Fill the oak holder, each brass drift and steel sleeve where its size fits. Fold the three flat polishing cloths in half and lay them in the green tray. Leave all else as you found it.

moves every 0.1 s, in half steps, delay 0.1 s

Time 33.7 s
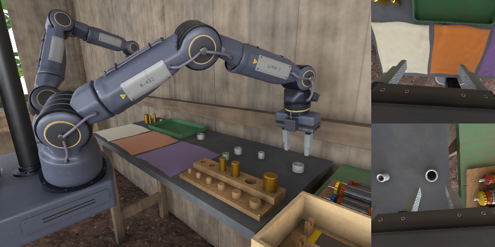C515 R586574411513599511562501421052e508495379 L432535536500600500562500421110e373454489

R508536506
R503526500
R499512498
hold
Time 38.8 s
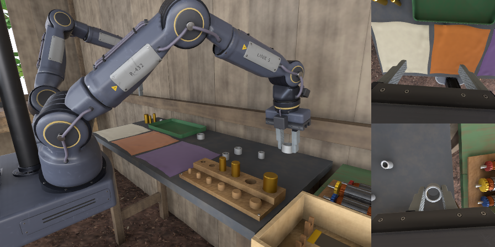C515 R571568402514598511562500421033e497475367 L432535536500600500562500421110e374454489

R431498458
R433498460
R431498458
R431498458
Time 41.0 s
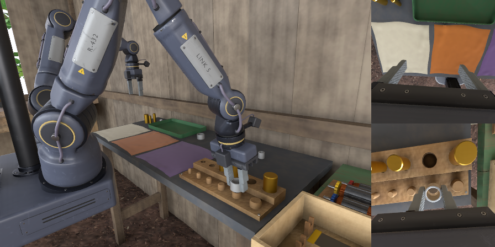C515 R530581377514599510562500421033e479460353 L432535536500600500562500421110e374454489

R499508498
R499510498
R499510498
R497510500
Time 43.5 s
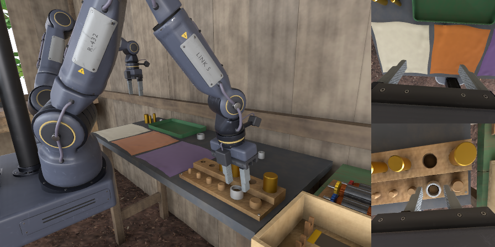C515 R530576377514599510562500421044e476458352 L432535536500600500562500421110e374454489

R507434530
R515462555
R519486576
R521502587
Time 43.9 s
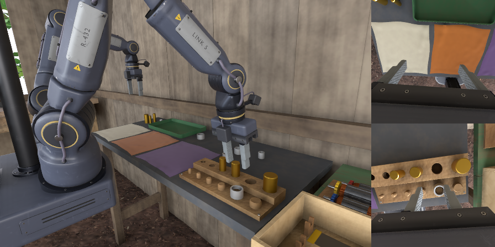C515 R533567388513599510562500421044e474456355 L432535536500600500562500421110e374454489

R521504587502500499503
R519504588
R519502586
R521502587
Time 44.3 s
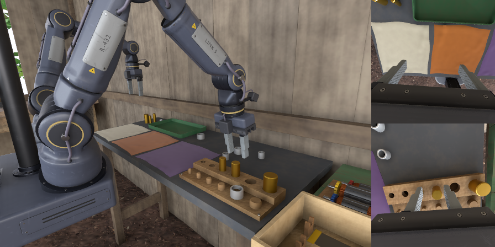C515 R537568406514598511562500421047e481460364 L432535536500600500562500421110e374454489

R521504584
R521504587
R519502586e531530550
R519502586
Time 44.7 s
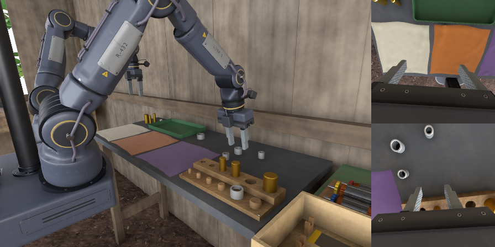C515 R541569424514598511562500421047e487465375 L432535536500600500562500421110e374454489

R521502584500500500503
R519502586
R519504586
R520514583
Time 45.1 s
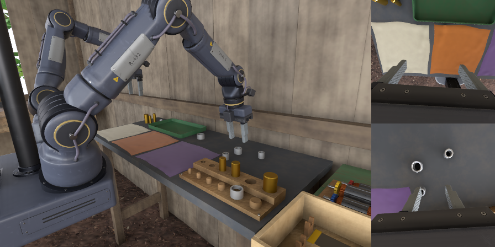C515 R546570442513599510562500421050e492472387 L432535536500600500562500421110e374454489

R519524576
R512536552
R506542526
R502538506
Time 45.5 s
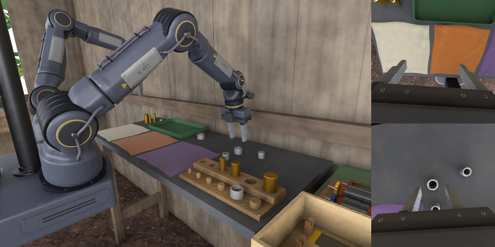C515 R548577454513599510562500421050e495480397 L432535536500600500562500421110e374454489

R500526500
R500512497
hold
R499498498
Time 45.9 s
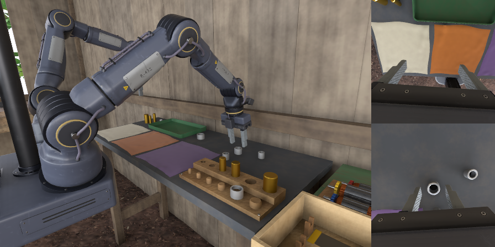C515 R549581454514599511562500421050e496482398 L432535536500600500562500421110e373454489

hold
R499498498
R499506498
R499512498
R499520498
R499526498
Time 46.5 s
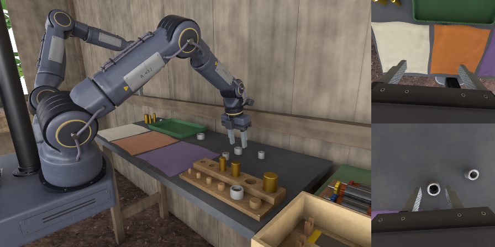C515 R549583454514599511562500421050e497483398 L432535536500600500562500421110e374454489

R499526498
R497522497
R499514496
R500510497
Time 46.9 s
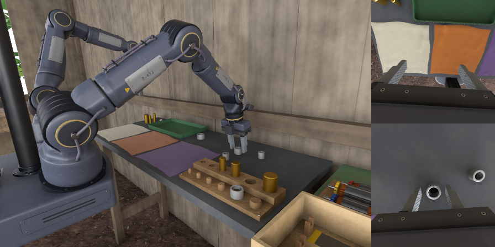C515 R549588454513599510562500421050e498486399 L432535536500600500562500421110e374454489

R500504500
hold
hold
hold
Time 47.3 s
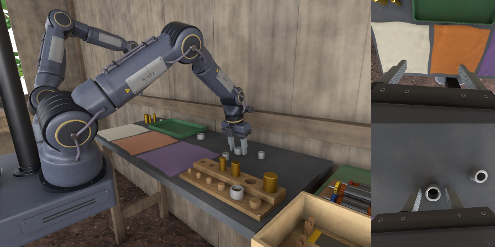C515 R549589454514599511562500421050e498486400 L432535536500600500562500421110e374454489

R499498498500500500495
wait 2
R499498498500500500495
R499498498500500500495
R499498498500500500495
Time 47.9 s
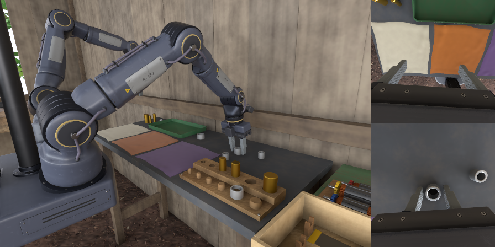C515 R549589454513599510562500421040e498486400 L432535536500600500562500421110e374454489

R499500498500500500495
R499500498500500500495
R499498498502500499495
R499498498502500499495
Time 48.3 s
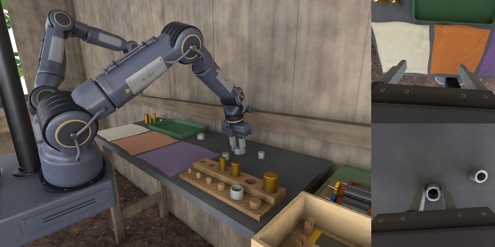C515 R549589454513599510562500421030e498486400 L432535536500600500562500421110e374454489

R499498498500500500495
hold
R499498498500500500495
hold
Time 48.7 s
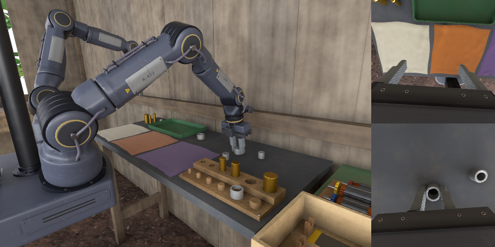C515 R549589454514599511562500421029e498486400 L432535536500600500562500421110e374454489

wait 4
R500498497
hold
hold
hold
R499484498
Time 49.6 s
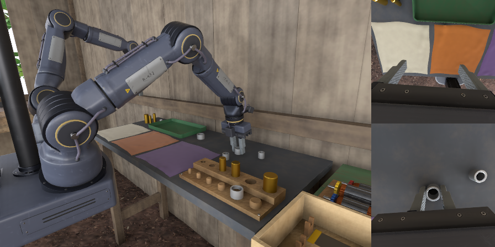C515 R549589454514599511562500421029e498486399 L432535536500600500562500421110e374454489

R499466498
R497446500
R496436498
R497424497
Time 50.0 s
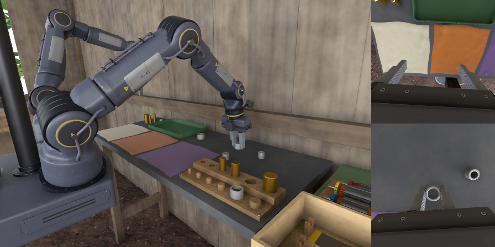C515 R549580454514598511562500421029e496481397 L432535536500600500562500421110e373454489

R495424488
R486442467
R475468442
R470486426
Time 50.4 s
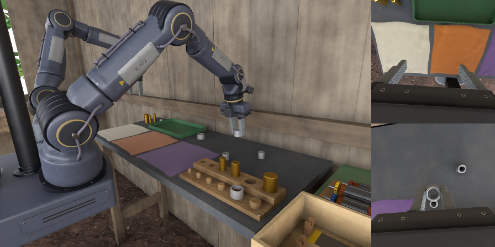C515 R546568448514598511562500421029e491473391 L432535536500600500562500421110e374454489

R467494423
R467498420
R467500423
R467500423
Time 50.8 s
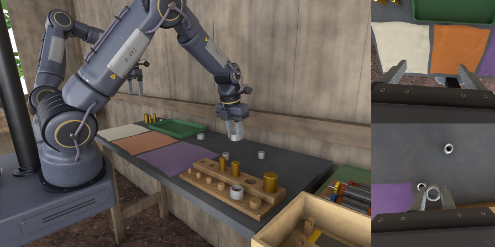C515 R540568432514598511562500421029e487465380 L432535536500600500562500421110e374454489

R467498423
R467498423
R467498423
R467498423
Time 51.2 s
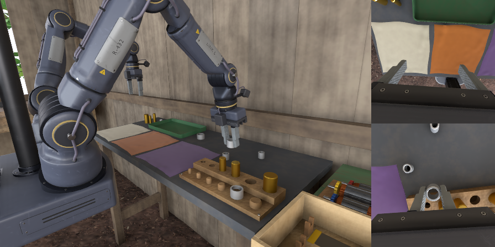C515 R533568416514598511562500421029e481459369 L432535536500600500562500421110e374454489

R468498425
R469500422
R467500423
R467498423
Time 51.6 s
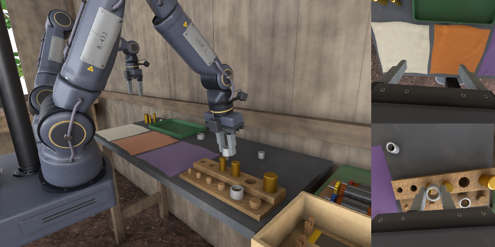C515 R527568401514598511562500421029e474456360 L432535536500600500562500421110e374454489

R467500426
R474520438
R477542451
R488550473
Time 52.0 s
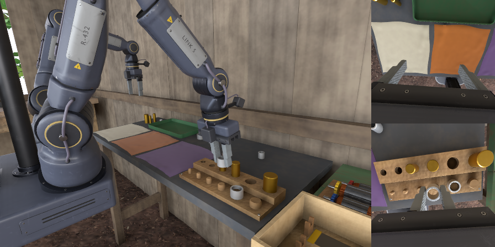C515 R522572388514598511562500421029e471454355 L432535536500600500562500421110e374454489

R495546491
R499536498
R497524500
R499510498
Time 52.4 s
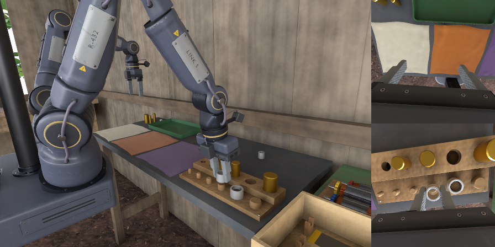C515 R521580387513599511562500421029e476457357 L432535536500600500562500421110e374454489

hold
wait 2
R498500501
R498502501
R498506501
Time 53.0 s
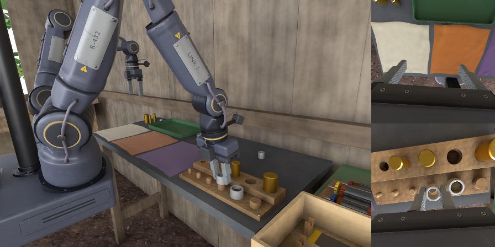C515 R522581387514598511562500421029e477458357 L432535536500600500562500421110e374454489

R497508500
R497510500
R497510500
R497510500
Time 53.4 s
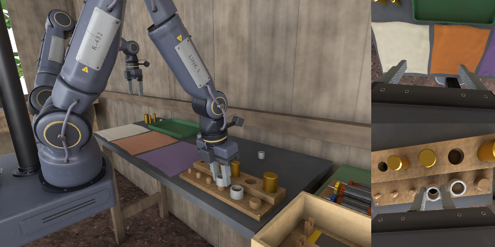C515 R521583387514599511562500421029e479459358 L432535536500600500562500421110e374454489

R497510500
R499510498
R500508500
hold
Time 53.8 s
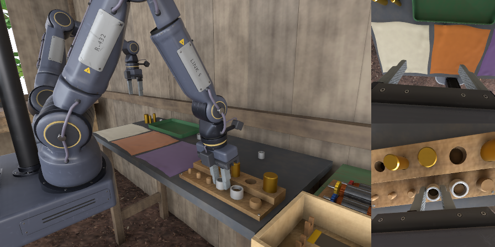C515 R521585387514599511562500421029e481460359 L432535536500600500562500421110e374454489

R499502498
hold
hold
hold
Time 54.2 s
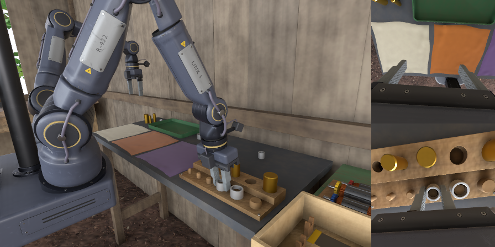C515 R521586387514599511562500421029e481460359 L432535536500600500562500421110e374454489

R497498500500500500510
hold
hold
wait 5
R500484500
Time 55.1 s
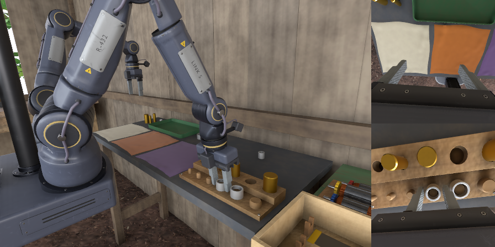C515 R521586387514599511562500421039e481460359 L432535536500600500562500421110e374454489

R500466500
R500444500
R498434501
R501428510
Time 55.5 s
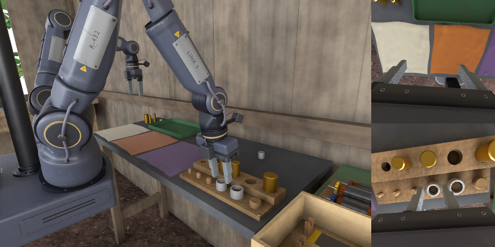C515 R521574387514598511562500421039e473456356 L432535536500600500562500421110e374454489

R505434525
R511460551
R515488571500500500503
R520504583
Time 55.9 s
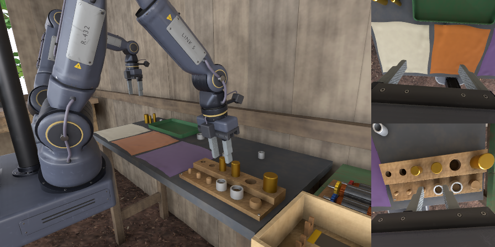C515 R524568396514599511562500421039e471454358 L432535536500600500562500421110e374454489

R521504584500500500504e542520541
R518504584
R517504580
R518504581
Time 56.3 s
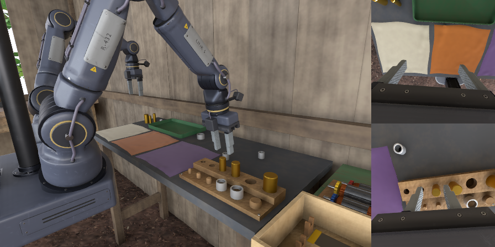C515 R528569414513599510562500421043e479458367 L432535536500600500562500421110e374454489

R518506581502500499503
R520506583
R520506583
R519514578
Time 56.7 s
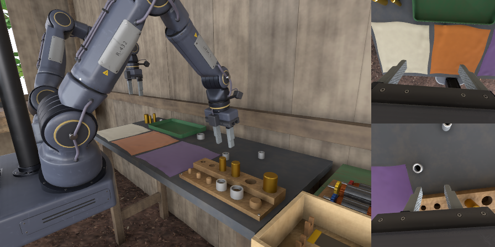C515 R532570431514599511562500421046e484463378 L432535536500600500562500421110e374454489

R515526568
R510538546
R504542523
R501538507
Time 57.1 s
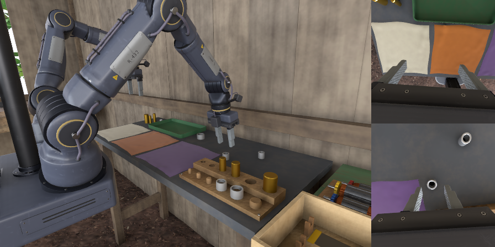C515 R534577442514599511562500421046e489469388 L432535536500600500562500421110e374454489

R500524500
R499512498
hold
hold
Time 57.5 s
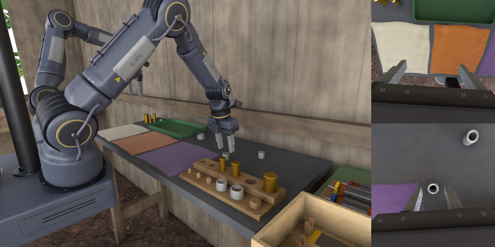C515 R534581442514598511562500421046e490471389 L432535536500600500562500421110e374454489

hold
R500504500
R500512500
R499522498
R499526498
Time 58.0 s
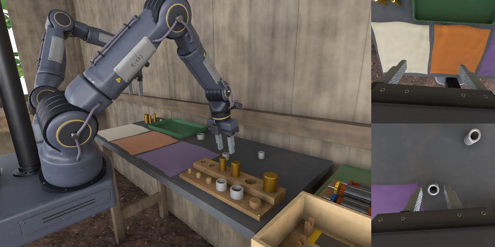C515 R534584442514598511562500421046e491472390 L432535536500600500562500421110e374454489

R499526498
R499520498
R499514498
R499510498
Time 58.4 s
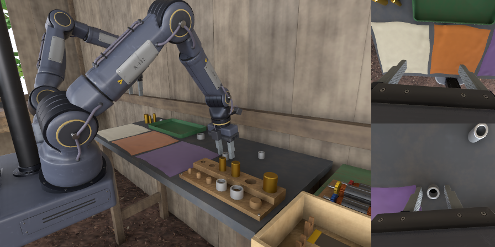C515 R534588442514598511562500421046e492475392 L432535536500600500562500421110e374454489

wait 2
R499498498
hold
R499500498500498500495
hold
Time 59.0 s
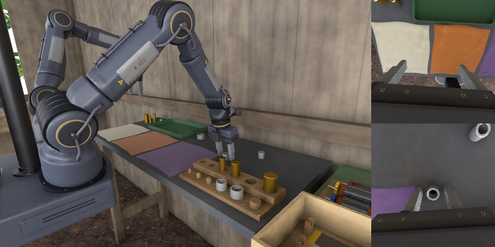C515 R534589442514598511562500422046e493475392 L432535536500600500562500421110e374454489

R499498498500500500500
hold
R499498498
R499500498500500500495
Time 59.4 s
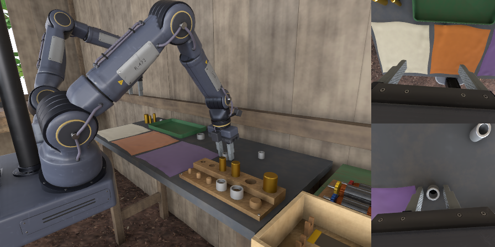C515 R534589442514598511562500422041e493475392 L432535536500600500562500421110e374454489

hold
R499498498500500500495
hold
R499498498500500500495
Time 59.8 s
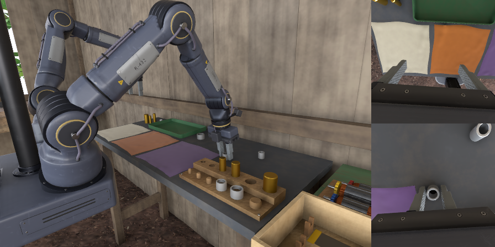C515 R534589442514598511562500422031e493475392 L432535536500600500562500421110e374454489

hold
R499498498500500500495
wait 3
R499498498500500500495
hold
hold
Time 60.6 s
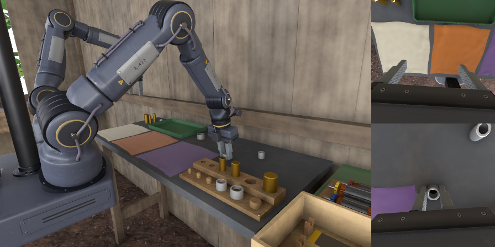C515 R534589442513599510562500422025e493475392 L432535536500600500562500421110e374454489

R500486500
R500470500
R499450498
R497438497
R497428497
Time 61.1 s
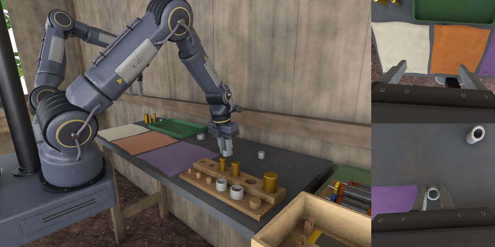C515 R534582442514599511562500421025e490471389 L432535536500600500562500421110e374454489

R496428495
R487442475
R477462451
R472482435
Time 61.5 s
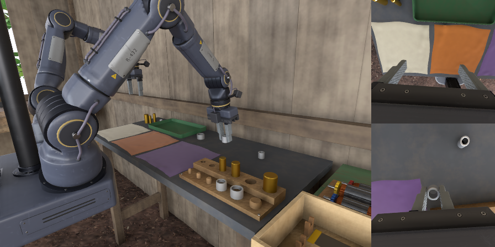C515 R533569439514599511562500422025e484464382 L432535536500600500562500421110e374454489

R469492429
R467498429
R465500427
R467500429
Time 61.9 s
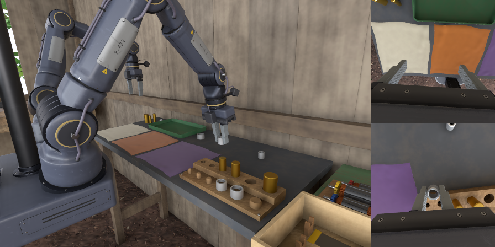C515 R527568425514598511562500422025e479458372 L432535536500600500562500421110e374454489

R468498430
R467498429
R467498429
R465500427
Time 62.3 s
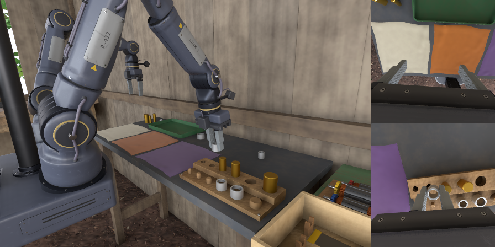C515 R520568410514599511562500422025e472454363 L432535536500600500562500421110e374454489

R469504432
R474522444
R481542459
R490550479
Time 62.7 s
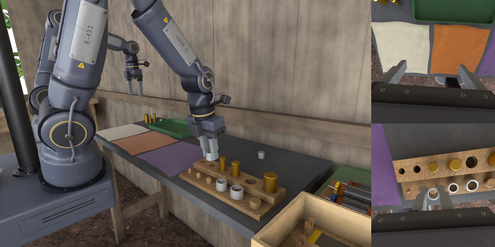C515 R514572397513599511562500422025e470453358 L432535536500600500562500421110e374454489

R496546493
R499534498
R496524498
hold
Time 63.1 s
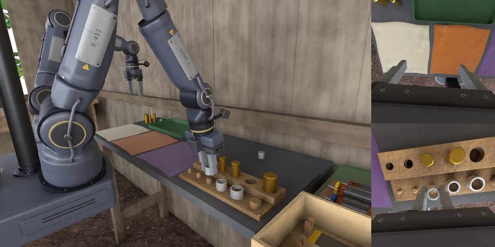C515 R514580396513599510562500422025e475456362 L432535536500600500562500421110e374454489

hold
R500498500
hold
hold
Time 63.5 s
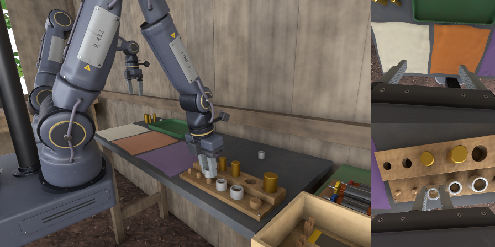C515 R514581396513599510562500422025e475456362 L432535536500600500562500421110e374454489

R497500500
R497502500
R497506500
R500508500
R500510500
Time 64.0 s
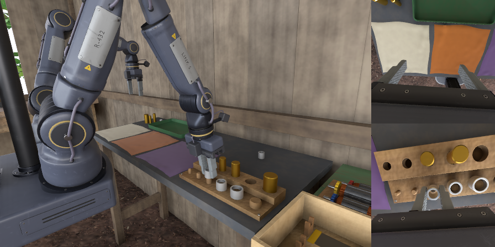C515 R514582396513599510562500422025e476457363 L432535536500600500562500421110e374454489

R500512500
R499512498
R499510498
R499508498
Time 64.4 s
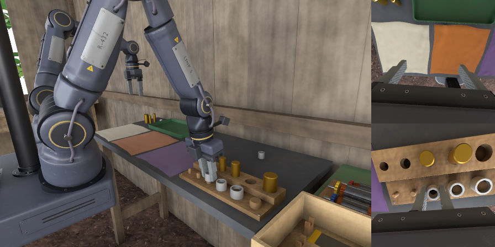C515 R514584396513599510562500422025e478458364 L432535536500600500562500421110e374454489

R499506498
R500504500
R500502500
hold
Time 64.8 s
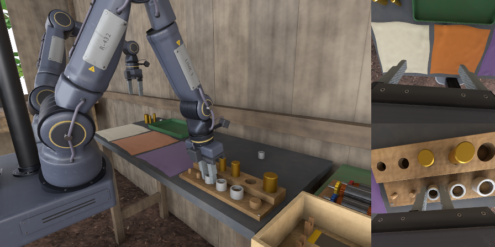C515 R514586396513599510562500422025e479459365 L432535536500600500562500421110e374454489

R500500500
hold
hold
R500500500502500499510
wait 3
